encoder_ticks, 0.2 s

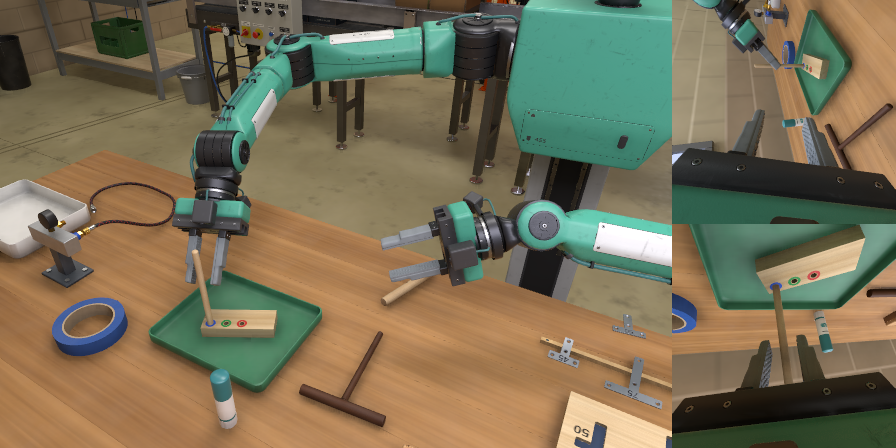R joints 79 69 -86 83 91 -37 -4, 738 -501 116, 69 22 -69, -29 96 2, 30. L joints 67 11 -78 92 -145 26 -65, 634 -226 166, 44 -86 -26, 1 30 -95, 46. Torso joints 631. Camera 1202 -52 618, -75 -36 -55, -42 91 -1
2942,2831,1070,2992,3080,1629,1997,30,2805,2175,1156,3090,395,2343,1309,46,631

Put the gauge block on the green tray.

2943,2831,1070,2992,3079,1627,1998,40,2805,2175,1156,3091,395,2344,1309,46,631
